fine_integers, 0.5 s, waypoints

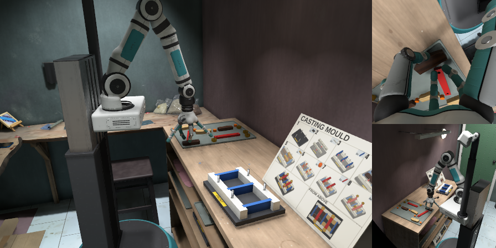R 383 95 44, 0 0 -100, -18 98 0, 38, tips 0 -27 146, 113 -37 129, 16 22 147, -16 22 147, -112 -37 129. Base. Camera 295 -1234 584, 6 94 -33, 100 -7 -3
38272,9547,4402,-2830,31285,-34,3802,0,-2738,14621,11253,-3666,12903,1576,2161,14661,-1564,2189,14675,-11246,-3654,12944,0,0,0

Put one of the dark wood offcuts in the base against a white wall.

38291,9637,2838,-2697,31308,-50,3809,0,-2747,14621,11177,-3627,12980,1583,2169,14657,-1563,2201,14671,-11255,-3649,12936,7,5,-1
